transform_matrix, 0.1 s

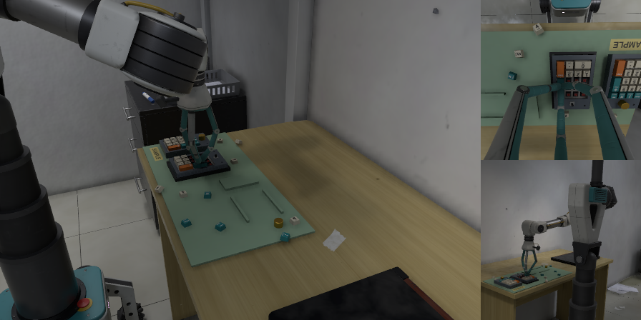R 455 -64 49, 0 0 -100, 51 86 0, 0, tips 0 -5 199, 5 3 200, -5 3 200. Base. Camera 222 -960 528, 32 82 -47, 93 -37 -2
matrix: -0.859 0.512 0.005 0.455 0.512 0.859 0.002 -0.064 -0.003 0.005 -1.000 0.049; gripper: 0.000; thumb: 0.000 -0.005 0.199; index: 0.005 0.003 0.200; middle: -0.005 0.003 0.200
base: 0.000 0.000 0.000

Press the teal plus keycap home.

matrix: -0.859 0.512 0.004 0.455 0.512 0.859 0.002 -0.064 -0.002 0.004 -1.000 0.038; thumb: 0.000 -0.001 0.198; index: -0.001 -0.001 0.197; middle: 0.001 -0.001 0.197
